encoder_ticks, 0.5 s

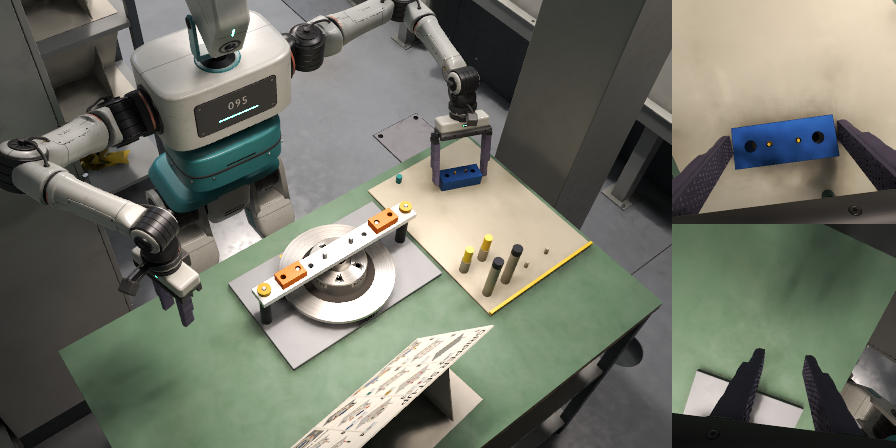R joints 134 49 -126 87 -63 91 103, 484 -331 214, 0 0 -100, -96 -28 0, 45. L joints 85 99 -92 108 -88 63 -11, 404 493 36, 33 -11 -94, -32 -95 0, 122. Torso joints 370. Base. Camera 1218 -507 1414, -49 37 -79, 56 83 3
3571,2604,617,3039,1332,3087,3225,45,3015,3172,999,3277,1051,2766,1927,122,370,0,0,2048

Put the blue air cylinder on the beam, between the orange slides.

3571,2604,617,3039,1332,3087,3225,45,3015,3172,999,3277,1050,2765,1928,100,370,0,0,2048
